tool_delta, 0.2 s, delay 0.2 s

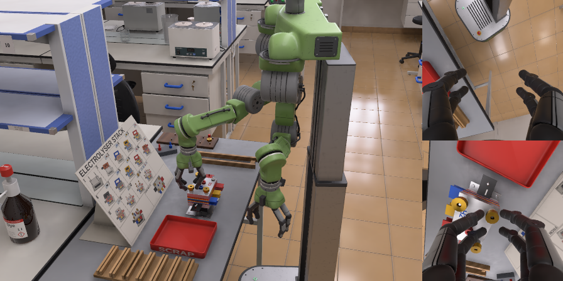R -113 954 1423, -1 100 7, -99 0 -16, 26, tips 19 -22 147, 18 21 146, -18 19 146, -18 -20 146. L 154 946 1161, 0 100 0, 79 0 -62, 93, tips 18 54 147, 18 -54 147, -18 -55 146, -18 55 147. Base. Camera 1076, -2 48 88, 100 4 0

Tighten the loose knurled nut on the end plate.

R503508499493500391500t500500500i500500500m500501500r500499500 L500500500500500500501t500500500i500499500m500499500r500501500 B500500500
